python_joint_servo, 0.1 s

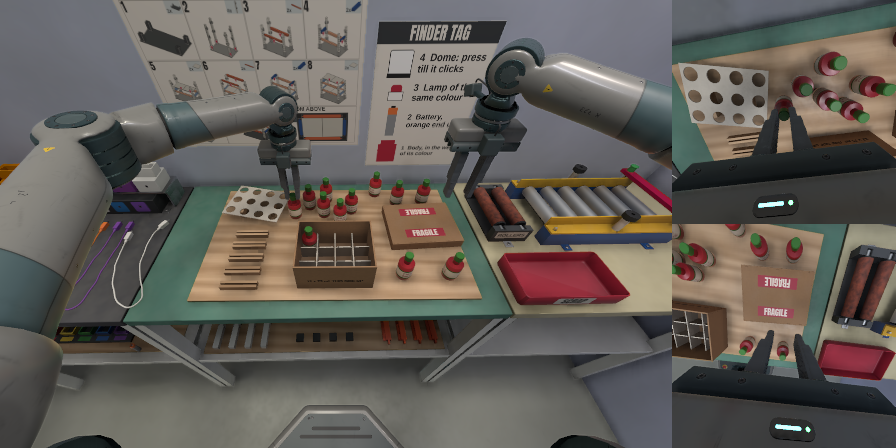R joints 92 49 -82 103 -86 99 -126, 600 -289 212, 0 0 -100, 0 -100 0, 38. L joints 89 23 -95 75 91 -84 52, 715 129 100, 0 0 -100, 1 -100 0, 19. Torso joints 687. Base. Head 0 48. Camera 136 -1 611, 67 0 -74, 0 -100 0
right.servo_j([1.613, 0.851, -1.438, 1.797, -1.507, 1.725, -2.192])
right.gripper.move(0.038)
left.servo_j([1.557, 0.395, -1.659, 1.305, 1.582, -1.472, 0.916])
left.gripper.move(0.019)
torso.move(0.687)
base.move(0.000, 0.000, 0.000)
head.move(0.000, 0.833)

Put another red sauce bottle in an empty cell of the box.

left.servo_j([1.560, 0.396, -1.657, 1.307, 1.585, -1.475, 0.917])
left.gripper.move(0.015)
